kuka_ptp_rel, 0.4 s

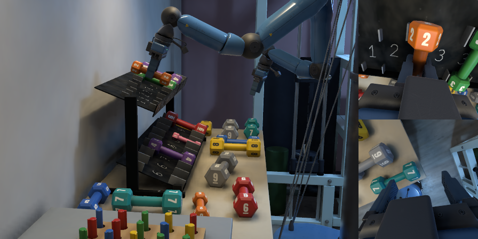R joints 38 -11 120 8 -94 -25, 364 -401 211, 29 -6 -96, -20 -98 0, 94. L joints 20 45 71 6 -96 -15, 710 422 385, 35 2 -94, 5 -100 0, 24. Torso joints 774. Base. Camera 230 2139 587, 21 -96 -21, -98 -21 0

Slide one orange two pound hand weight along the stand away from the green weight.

R: PTP_REL {A1 0.06, A2 -0.01, A3 0.00, A4 0.03, A5 0.01, A6 -0.05}
L: PTP_REL {A1 -0.27, A2 -0.77, A3 -4.52, A4 -0.31, A5 5.21, A6 0.17}
L: GRIP(0.9)
